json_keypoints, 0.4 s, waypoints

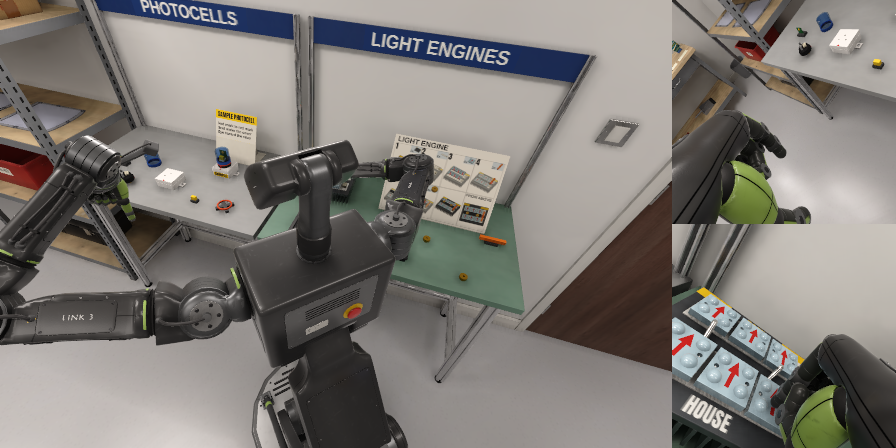R 568 -355 68, 22 -18 -96, 71 -65 28, 0, tips 21 44 80, 17 48 125, 6 44 75, -10 40 66, -23 38 60. L 377 334 334, 0 0 -100, -95 -32 0, 36, tips 15 -12 124, 15 -82 125, 6 -43 74, -10 -40 66, -22 -39 59. Base. Camera -351 178 870, 61 -37 -70, -47 -88 5
{"right": {"points": [542.3, -333.7, 183.0, 561.1, -348.5, 65.0, 575.2, -361.6, 70.6], "thumb": [21.0, 44.2, 80.4], "index": [17.3, 48.1, 124.6], "middle": [6.3, 43.8, 74.7], "ring": [-10.3, 39.9, 66.0], "little": [-22.6, 38.4, 60.0]}, "left": {"points": [377.0, 334.4, 453.8, 350.2, 325.0, 334.0, 403.2, 342.7, 333.7], "thumb": [14.7, -11.6, 124.3], "index": [14.9, -81.6, 125.5], "middle": [6.2, -43.5, 74.0], "ring": [-9.9, -39.8, 65.8], "little": [-21.5, -38.8, 59.5]}, "base": [0.0, 0.0, 0.000]}

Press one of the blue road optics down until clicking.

{"right": {"points": [543.0, -334.1, 167.0, 559.0, -348.5, 48.5, 573.3, -361.6, 53.7], "thumb": [21.8, 44.4, 80.4], "index": [16.6, 47.8, 124.6], "middle": [6.2, 43.2, 75.1], "ring": [-10.3, 39.9, 65.9], "little": [-22.6, 38.4, 59.9]}, "left": {"points": [378.0, 333.5, 453.9, 351.0, 324.1, 334.1, 404.1, 341.9, 333.8], "index": [15.0, -81.4, 125.5], "middle": [6.2, -43.9, 74.2], "ring": [-9.9, -39.8, 65.7], "little": [-21.3, -38.8, 59.6]}, "base": [0.0, 0.1, 0.001]}
